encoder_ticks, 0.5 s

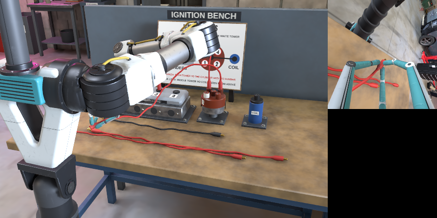R joints 100 25 -108 104 140 -65 -30, 365 75 85, -60 37 -71, 12 92 38, 12, tips 0 -14 197, 8 4 196, -12 7 198. Torso joints 364. Base. Camera -615 -610 699, 84 34 -43, 36 -93 -4
3183,2332,824,3235,3643,1304,1709,12,0,-14,197,8,4,196,-12,7,198,364,0,0,2048

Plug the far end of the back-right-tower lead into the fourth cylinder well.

3396,2340,820,3373,3520,1308,1822,0,0,-6,195,5,1,195,-3,-4,194,366,0,0,2048
